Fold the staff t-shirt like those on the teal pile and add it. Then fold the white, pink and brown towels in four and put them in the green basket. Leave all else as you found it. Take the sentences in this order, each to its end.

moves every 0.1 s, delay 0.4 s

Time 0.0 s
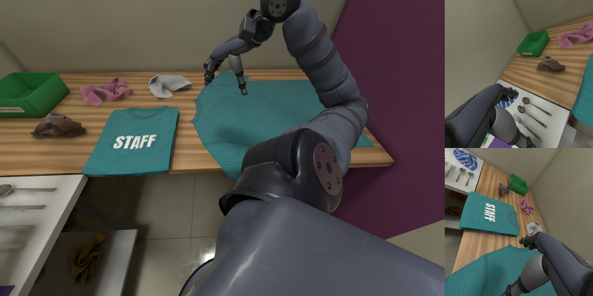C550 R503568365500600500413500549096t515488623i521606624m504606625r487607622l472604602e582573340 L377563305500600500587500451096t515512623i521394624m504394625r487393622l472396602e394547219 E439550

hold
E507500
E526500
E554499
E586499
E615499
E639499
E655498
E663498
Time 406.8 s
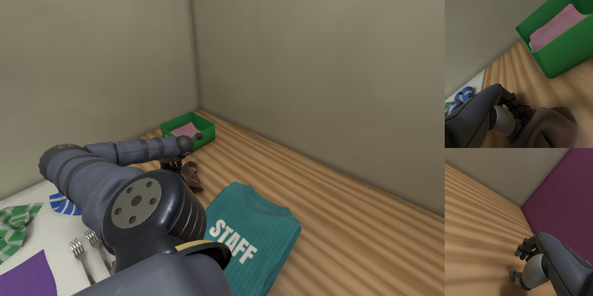C539 R620629201525597508591474532028t515525624i521569626m504569625r487569622l472571609e574565113 L448646392500600500581500441004t514464624i521444625m503446625r487449622l472448610e411574326 E563539

Lt501495499m500502499
Lt503479492i499510496m501506496
Lt505465483i498516492m501509494
Lt506460477i497520489m501511493
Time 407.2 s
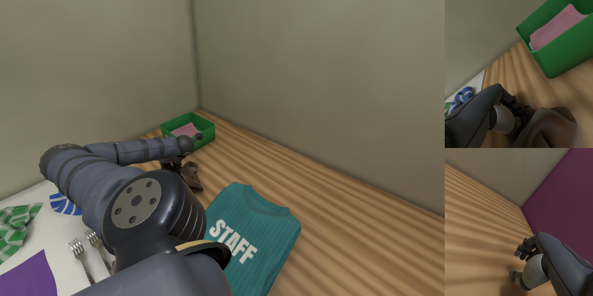C539 R620629201525597508591474532028t515525624i521569626m504569625r487569622l472571609e574565113 L448646392500600500581500441000t514462625i521450626m504451626r487453621l472451609e411574326 E563539

L500503501t506465479
Lm501509495
L500502500i497521489
L500503500
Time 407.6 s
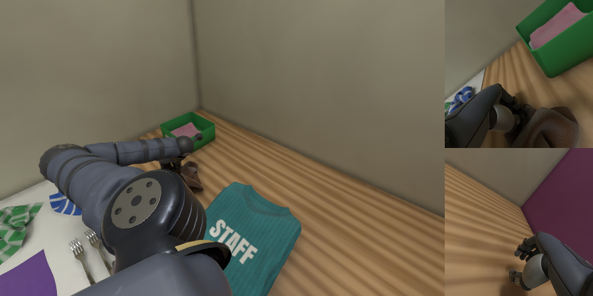C539 R620629201525597508591474532028t515525624i521569626m504568625r487569622l472571609e574565113 L448647392500600500581500441000t514454623i521450625m504454624r487453621l472451609e411574326 E563539

Li497521489
hold
hold
L500504500
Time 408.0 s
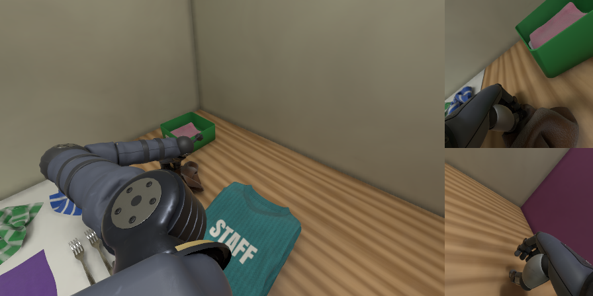C539 R620629201525597508591474532028t515525624i521569626m504569625r487569622l472571609e574565113 L448647392500600500581500441000t513452622i522451625m503454624r487453621l472451609e411574326 E563539

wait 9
L500499500
L499496500
L499493500
L500489499i497522489
L500487499
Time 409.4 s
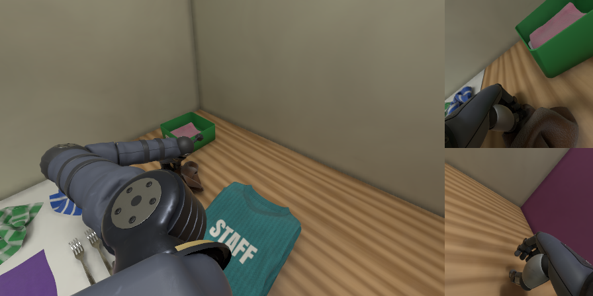C539 R620629201525597508591474532028t515525624i521569626m504569625r487569622l472571609e574565113 L448647392500600500581500441000t513452622i521450625m503454624r487453621l472451609e411573326 E563539

L500488499m503509495
L500490500500500499500t507468481
L500492501
L499496500t503500501i499502499m502497501r500496500l500496500
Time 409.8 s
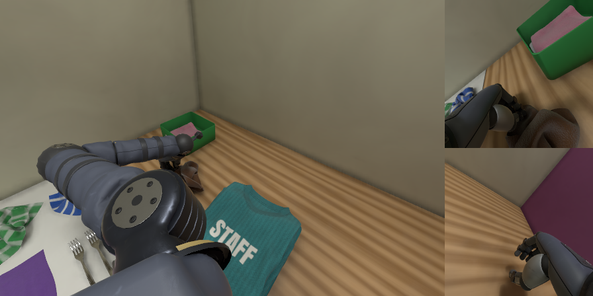C539 R620629201525597508591474532028t515525624i521569626m504569625r487569622l472571609e574565113 L448644392500600500581500441000t513452622i521450625m503454624r487453621l472451609e411573325 E563539

Lt501506501i500499500m501496501
L500500500i500499500
Lt500500499i500503499
Lt500500499
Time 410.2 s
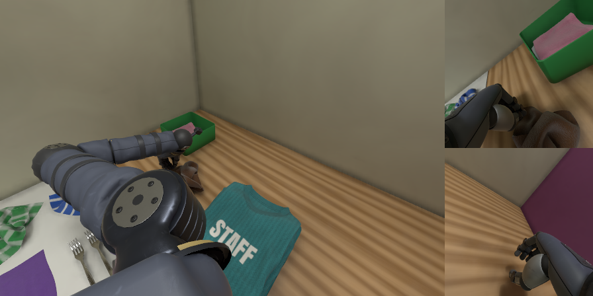C539 R620629201525597508591474532028t515525624i521569626m504569625r487569622l472571609e574565113 L448639392501600500581499441000t513451622i522451625m503454624r487453621l472451609e410572324 E563539

hold
L500501500500499500500t500501500
L499501500500497500500t500506502i501497501m499493502r500495501l500495501
L498501500500494500500t499517502i501487501m499487502r500485501l499488501
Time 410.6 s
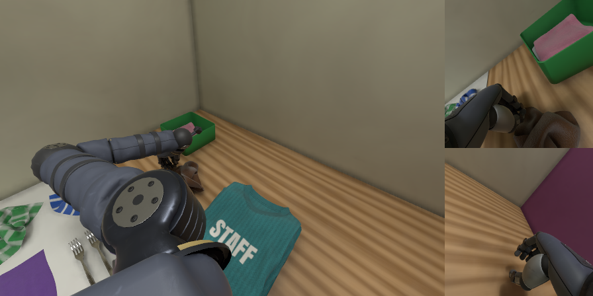C539 R620629201525597508591474532028t515525624i521569626m504569625r487569622l472571609e574565113 L448639392501600500581499441000t514455622i522448626m504451624r487449621l472447609e410572324 E563539

L498501499500491500500t500523501i501485500m498480501r500482501l500484501
L498501499500489500500i500483500m500486499r500488499l501484500
L498501500500487499500i499489499m501489500r500491499l502491499e505506506
L497501500499486499500t500503500i498494499m501495500l501495499
L497502499499485500500m501497500e506500509
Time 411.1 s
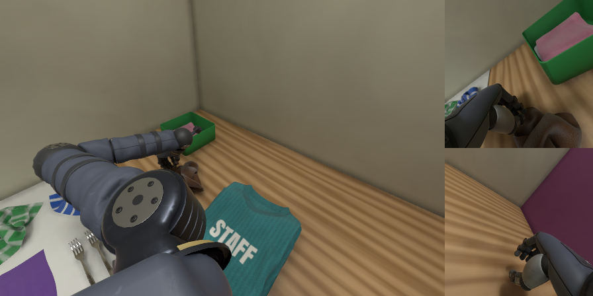C539 R620629201525597508591474532028t515525624i521569626m504569625r487569622l472571609e574565113 L447639392501600500585499447008t514465624i523441627m503442626r487440622l471440610e410572325 E563539

L497502499500484500500t500500501i499500500e506493511
L497501499500484500500t501499501i499501500m501500500e506489512
L496501499500484499500e506487512
L497501499500484499500e506489511
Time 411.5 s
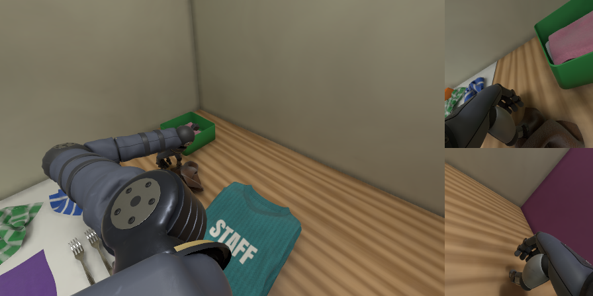C539 R620629201525597508591474532028t515525624i521569626m504568625r487569622l472571609e574564113 L446639392502600499593498464035t514479623i522428626m503429626r487429621l473427609e413574328 E563539

L497502499499485499500e506491510
L497501499499487500500
L498501499500489500500e505495507
L498501499500490500500
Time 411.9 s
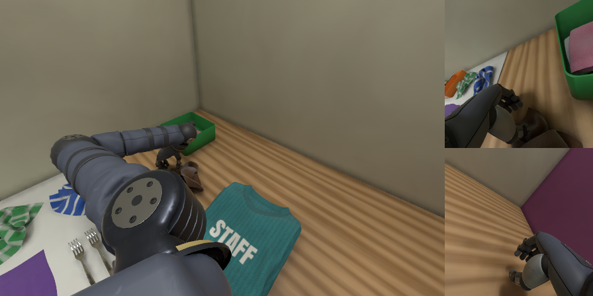C539 R620630201525597508591474532028t515525624i521569626m504568625r487569622l472571609e574565113 L445640391502600500599498485035t515478624i521428626m504428626r487428621l473427609e415570332 E563539

L498501500500492500500e503493505
hold
L500501500500499500500
hold
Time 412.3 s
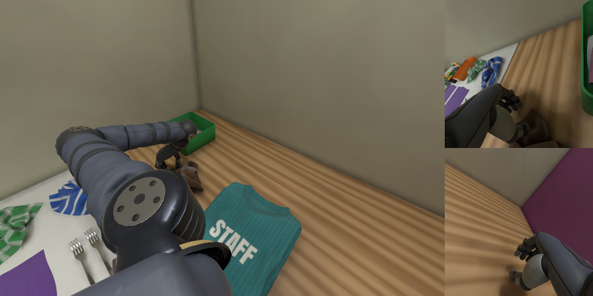C539 R620629201525597508591474532028t515525624i521569626m504569625r487569622l472571609e574565113 L444640391503600500600497507034t515478624i521429626m504428626r487428621l473427609e417567336 E563539

hold
hold
L505509505500493498500t500499500i500502500m500501500r500505500l500505500
L510517509500487497500t501489498i500507499m500504499
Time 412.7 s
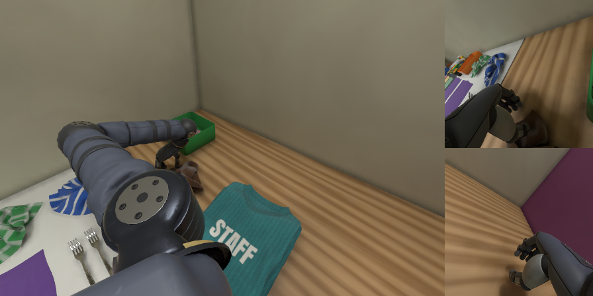C539 R620629201525597508591474532028t515525624i521569626m504568625r487569622l472571609e574564113 L444640391503600500599497512034t515478624i521429626m504428626r487428621l473427609e418565337 E563539

L508513508500490499500t500497500i500504500m500504500r500502500l500503500
L503505503t500491498i500506499m500503499r500505500l500504500
Lt501481494i500511497m500506498r500505500l500505500
Lt502478493i500512497m500507498r500506500
Lt502486496i500508498l500503500
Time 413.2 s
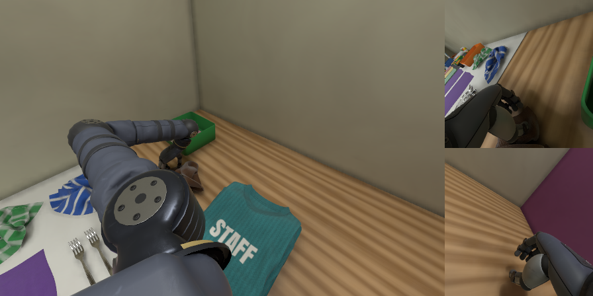C539 R620629201525597508591474532028t515525624i521569626m504569625r487569622l472571609e574564112 L446644393505600501597495524024t516471624i521434625m504431625r487432621l473431609e422566341 E563539

Lt499516505i500491502m500497501r500496500l500496500
L500502500m500495502
L500504500
L500500500i500497501
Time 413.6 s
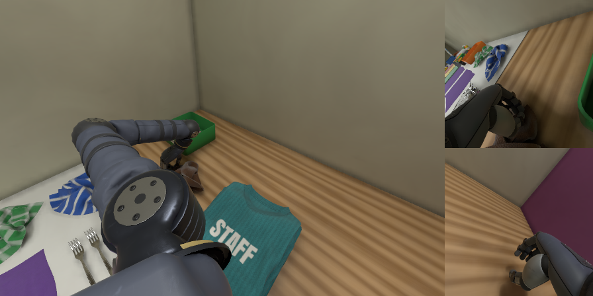C539 R620629201525597508591474532028t515525624i521569626m504568625r487569622l472571609e574564113 L446644393505600501597495525000t517454619i521443623m504438623r487438621l473436609e422566342 E563539

hold
hold
hold
hold
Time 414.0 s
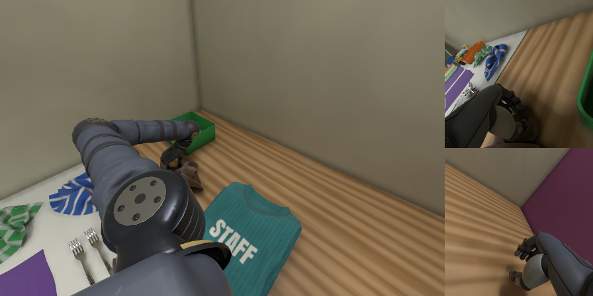C539 R620629201525597508591474532028t515525624i521569626m504568625r487569622l472571609e574564113 L446645393505600501597495525023t515472624i521434625m504434625r487433621l472431609e422566342 E563539

hold
L501501500
L503505501
L504507502
L503506501
L501505500
L500504500
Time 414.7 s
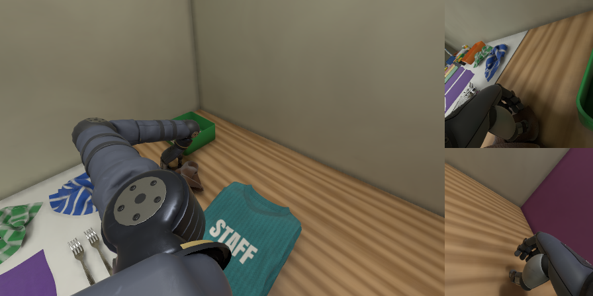C539 R620629201525597508591474532028t515525624i521569626m504569625r487569622l472571609e574564113 L447645394505600501597495524024t515472624i521434625m504434625r487433621l472431609e423566343 E563539

hold
hold
hold
L500504500
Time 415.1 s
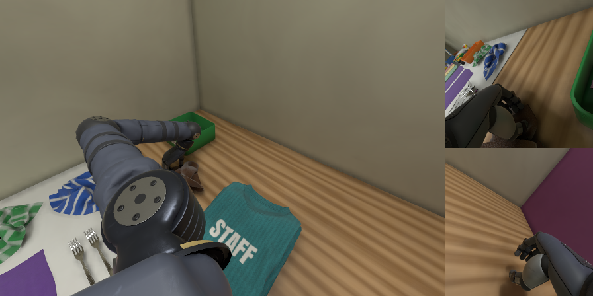C539 R620629201525597508591474532028t515525624i521569626m504569625r487569622l472571609e574564113 L447647394505600501597495525023t515472624i521434625m504434625r487433621l472431609e424565344 E563539

Lt500501500m499500500
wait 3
Lt500496500i500504500m500505500r500505500l500505500
hold
Li500505500m501505500l500505500
Lt500496500i500504500m501505500r500505500l500505500
Lt500496500i500504500m500505500r500505500l500505500
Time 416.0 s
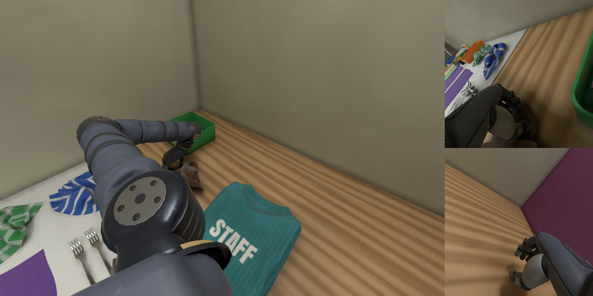C539 R620629201525597508591474532028t515525624i521569626m504569625r487569622l472571609e574565113 L447647394505600501597495525023t515472624i521435625m503434625r487434621l472432609e424565344 E563539

Lt500496500i500504500m500505500r500505500l500505500
Lt500495500i500504500m500505500r500505500l500505500
Lt500494500i500504500m500505500r500505500l500505500
Lt500493500i500504501m500505500r500505500l500505500
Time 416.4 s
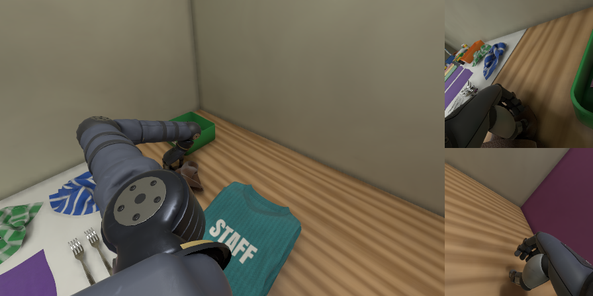C539 R620629201525597508591474532028t515525624i521569626m504569625r487569622l472571609e574565113 L448647394505600501597495525015t515470624i521440625m504440625r487439622l472438609e424565344 E563539

Lt500498499i500504500m500506499r500506500l501505500
Li500506500m500506500r500506500l501505500
L500504501i500506499m500506500r500506500l500504500
Li500505499l500503500
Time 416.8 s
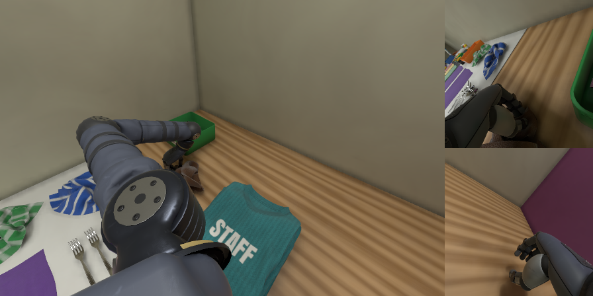C539 R620629201525597508591474532028t515525624i521569626m504569625r487569622l472571609e574565113 L448647394505600501597494525007t515467625i521445626m504446626r487446622l472445609e424565344 E563539

Lt501484496i500505498m501503498
Lt503469488i499512494m501507495
Lt505457479i498519490m501510493
Lt505459478m501511493
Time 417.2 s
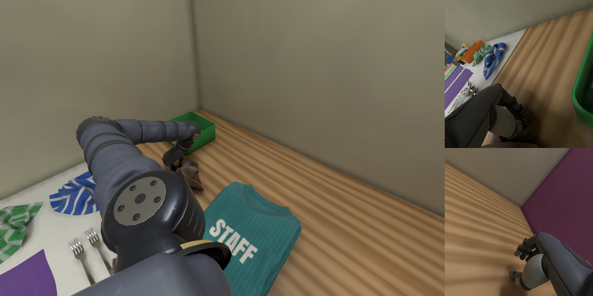C539 R620629201525597508591474532028t515525624i521569626m504569625r487569622l472571609e574564113 L448647394505600501597495525003t515469625i521451625m504451626r487452622l472450609e424565344 E563539

L499503500t504460479
Li497521489m500512493
L499504500m502513494
Lt505460479i498522489
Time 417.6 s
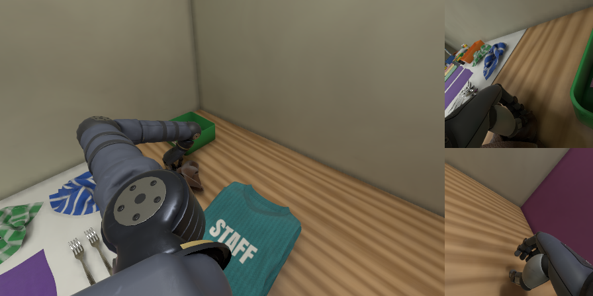C539 R620629201525597508591474532028t515525624i521569626m504569625r487569622l472571609e574564113 L448647394505600501597495525000t516464624i522451625m505451626r487453622l472451609e424565344 E563539

hold
Lt505460478i497523488
L499503500
Lt505459478
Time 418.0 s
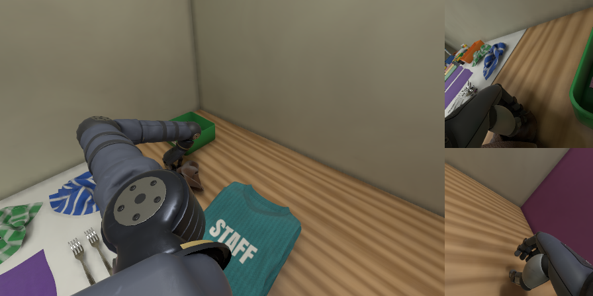C539 R620629201525597508591474532028t515525624i521569626m504569625r487569622l472571609e574564113 L448647394505600501597495524000t515463624i521451625m502452625r487453622l472451609e424565344 E563539

L499504500m503512493
hold
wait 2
L499503500m501514492
hold
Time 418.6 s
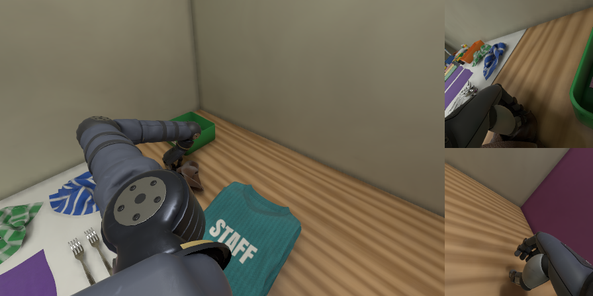C539 R620629201525597508591474532028t515525624i521569626m504569625r487569622l472571609e574564113 L448647394505600501597495524000t516463624i522451625m504451626r487453622l472451609e424565344 E563539

hold
L499504500
Lt505460478
hold
hold
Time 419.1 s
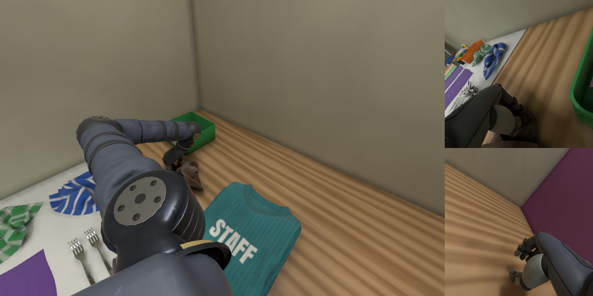C539 R620629201525597508591474532028t515525624i521569626m504568625r487569622l472571609e574564113 L448647394505600501597495524000t516463624i522451625m503451626r487453622l472451609e424565344 E563539

L500498500
L500495500500501500500
L501492500
L502488499500502500500
L503485498500502501500
L503485498500503500500
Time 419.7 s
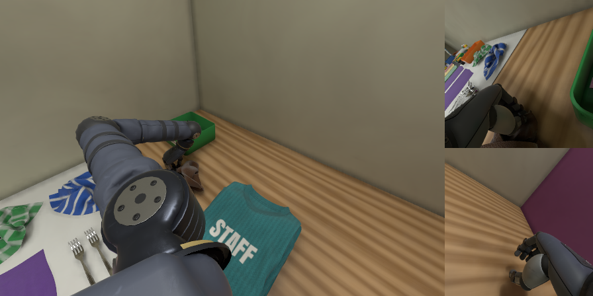C539 R620629201525597508591474532028t515525624i521569626m504569625r487569622l472571609e574564113 L448645394505600501597495524000t516463624i522450625m502452626r487453622l472451609e423565343 E563539

L503486499500504500500
L503486499500505500500
L503486498500505500500
L503487498500505500500
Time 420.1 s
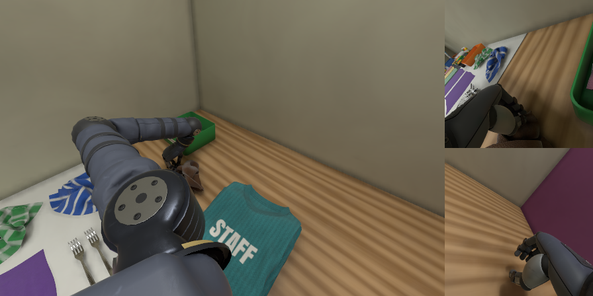C539 R620629201525597508591474532028t515525624i521569626m504569625r487569622l472571609e574564113 L449639394505600501598495521000t516463624i522450625m502452626r487453622l472451609e422565342 E563539

L503489498500505500500m503513493
L504491499500504500500e499492500
L503493499500504500500e500492501
L503495499e500497500
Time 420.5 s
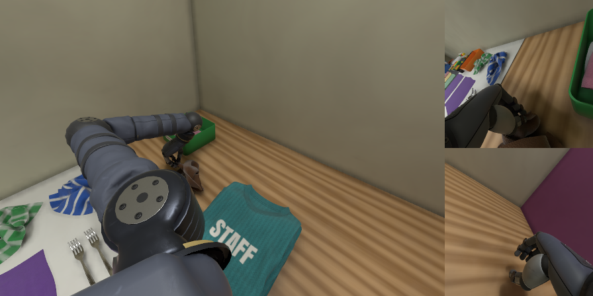C539 R620629201525597508591474532028t515525624i521569626m504569625r487569622l472571609e574564113 L450633393505600501599495513000t516463624i522450625m502452626r487453622l472451609e420564340 E563539

L501497499499501500500e499500499
hold
hold
hold
